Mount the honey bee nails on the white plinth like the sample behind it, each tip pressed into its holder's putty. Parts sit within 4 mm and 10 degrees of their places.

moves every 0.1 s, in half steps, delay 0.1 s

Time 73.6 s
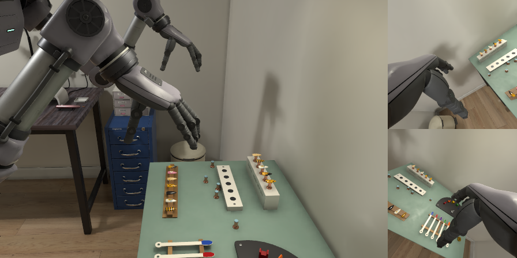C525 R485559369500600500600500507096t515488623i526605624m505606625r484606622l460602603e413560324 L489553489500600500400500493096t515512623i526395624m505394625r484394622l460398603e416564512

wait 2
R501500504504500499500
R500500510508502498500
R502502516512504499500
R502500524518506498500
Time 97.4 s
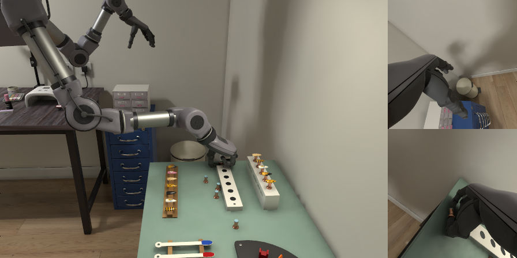C525 R527632461504600503598495517011t515526608i522562610m505543574r489540566l473538560e423576437 L437553604500600500413500451096t515512623i526395624m505394625r484394622l460398603e361564594

Rt500501500i500498499m500500499r500500499l500500499
Rm500500497r500500497l500500498
R498504500t501502500i500496499l500500497
R498496500t500502500m500500497r500500497
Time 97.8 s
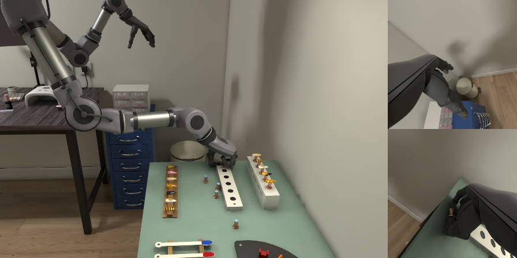C525 R527633461504600503598495517010t515527608i522561610m505543573r489540565l473538559e423576437 L437553604500600500413500451096t515512623i526395624m505394625r484394622l460398603e361564594

R496484499498498500500m500500497r500501497l500500498
R485472493498488500500l500501498
R472468486500474500500
R459478479500466500500
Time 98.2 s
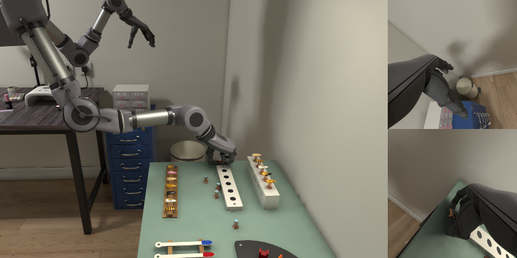C525 R526629460504600502598495521010t515527609i522560610m505543569r489541561l473538556e421576434 L437553605500600500413500451096t515512623i526395624m505394625r484394622l460398603e361564594

R451492478500466500500
R448502477502466502500
R449508477502466502500
R455514479502468500500
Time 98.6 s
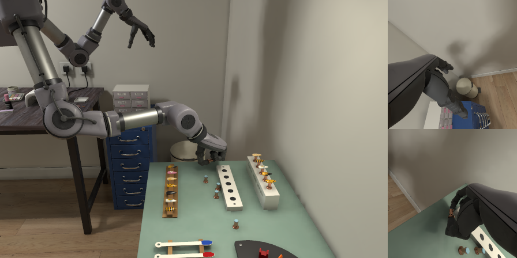C525 R515627456504600503589496545010t515527609i522560610m505543569r488541561l473539555e415574419 L437553604500600500413500451096t515512623i526395624m505394625r484394622l460398603e361564594

R461522482502468500500
R476522489500474500500
R489516494500480500500
R496510499
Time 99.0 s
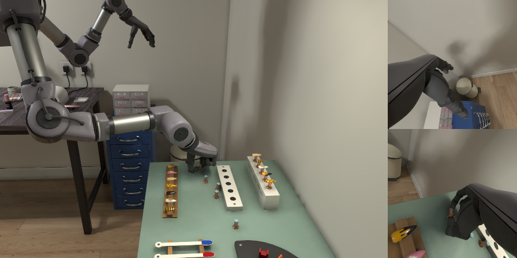C525 R507631452503600504577495564010t515527609i522560610m505543569r488541561l473539555e412570409 L437553604500600500413500451096t515512623i526395624m505394625r484394622l460398603e361564594

R500508500
R500504500500498502500
hold
R500502500500500500500
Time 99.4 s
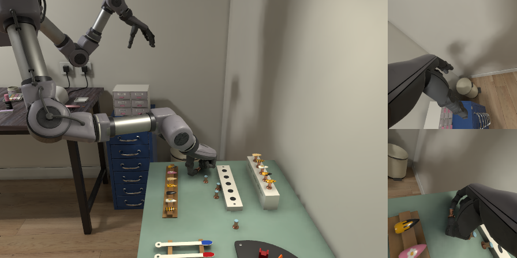C525 R507632452503600504574495568010t515527608i522560610m505543569r488541561l473539555e413570409 L437553604500600500413500451096t515512623i526395624m505394625r484394622l460398603e361564594

hold
hold
Ri500498499m500500499
Rt500501500i500499500m500500499
Rt500499500i500501500m500500501
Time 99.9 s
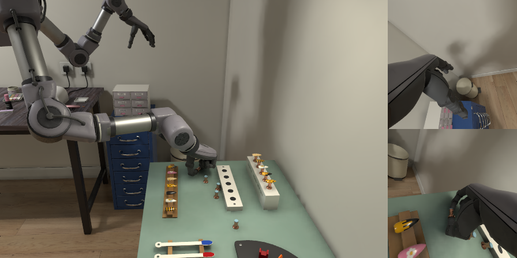C525 R507632452503600504573496568010t515527608i522561610m505543568r488541561l473539555e413570409 L437553604500600500413500451096t515512623i526395624m505394625r484394622l460398603e361564594

Rm500500501
Rt500498500
R500500500i500501499
Rt500496501i500503500
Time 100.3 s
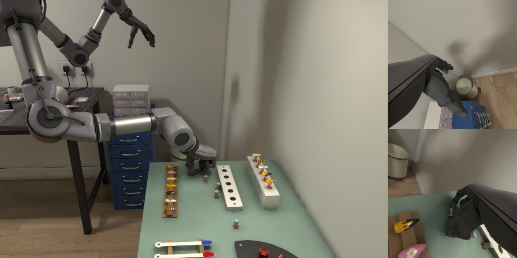C525 R507632452502600504573496568011t515526608i522562610m505543569r488541561l473539555e413570409 L437553604500600500413500451096t515512623i526395624m505394625r484394622l460398603e361564594

Rt501493501i501508500m500500501r500500502l500500501
Rt501493500m500500503r500499503l500499503
Rt501494500m500500504r500499504l500499503
R500500500l500499503
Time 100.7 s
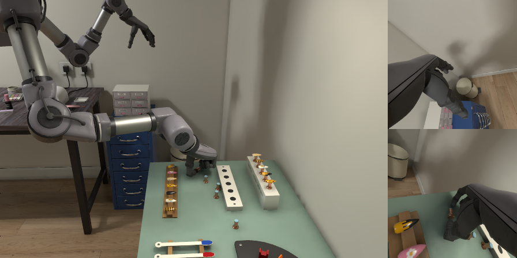C525 R507632452502600504573496568022t516519608i523569610m505543571r489540563l473538557e413570409 L437553604500600500413500451096t515512623i526395624m505394625r484394622l460398603e361564594

R500492500r500500502
R500482500t500500501m500500501
R502476498t500503500
R505474497t499505500
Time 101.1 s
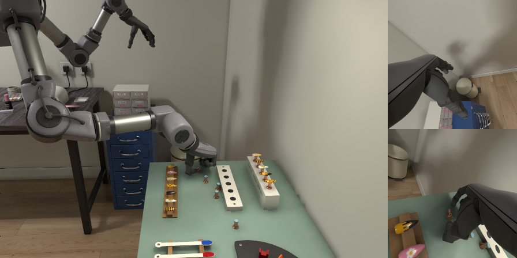C525 R507630452502600504573496568024t516518609i523570610m505543574r489540566l473537559e413569408 L437553604500600500413500451096t515512623i526395624m505394625r484394622l460398603e361564594

R505476495
R505478495t500503500
R506482493
R505486495
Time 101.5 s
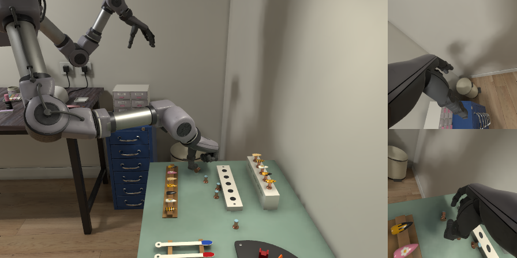C525 R508625451503600504573495568020t515522609i523570610m505543574r489540566l473537559e414567405 L437553604500600500413500451096t515512623i526395624m505394625r484394622l460398603e361564594

R503492496
R502494498
R500498498
hold
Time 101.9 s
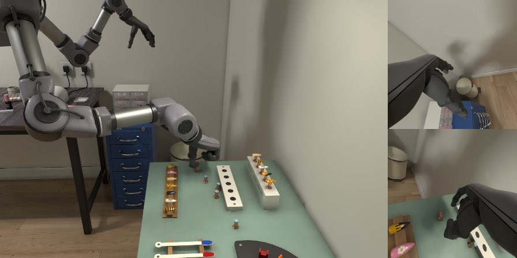C525 R509623450503600504573496568019t516523609i523570610m505543574r489540566l473537559e415565403 L437553604500600500413500451096t515512623i526395624m505394625r484394622l460398603e361564594

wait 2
R500498500t500502500i500496500
R500496500t500503500i500495500
R500496500t500503500i500495500
R500496500t500503500i500497500
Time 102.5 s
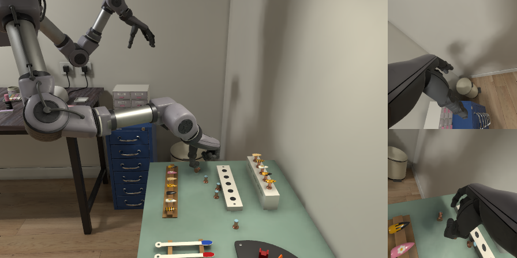C525 R509622450503600504573495568015t516525609i523567610m505543574r489540566l473537559e415565403 L437553604500600500413500451096t515512623i526395624m505394625r484394622l460398603e361564594

R500496500
R500496500500504500500t500503500
R498494500497516495500t500499499i500498499
R498494502495528493500t500500499i500497499m500500498r500500498l500501499
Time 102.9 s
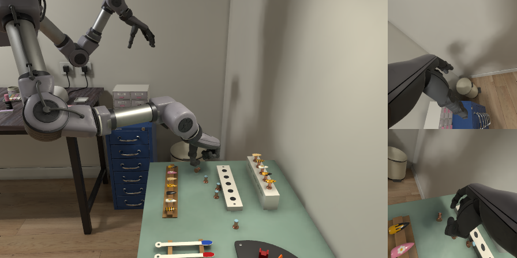C525 R509622450503600504574496567011t516528609i522564610m505543574r489540566l473537559e415565402 L437553604500600500413500451096t515512623i526395624m505394625r484394622l460398603e361564594

R495498503494534491500t500501500i500501500m500501500r500500501l500500501
R496498501492536490500t500502500i500499500r500499500l500500501
R496498501491536492500i500501500m500500501r500500501
R495498503491536492500i500501500
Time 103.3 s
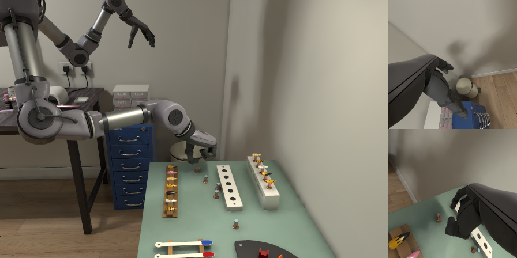C525 R508621450509600498588493548010t516529608i522563609m505544574r489540566l473537560e408570407 L437553604500600500413500451096t515512623i526395624m505394625r484394622l460398603e361564594

R495500503489534494500
R496502501489534494500
R496502501489536494500
R496504501489536496500
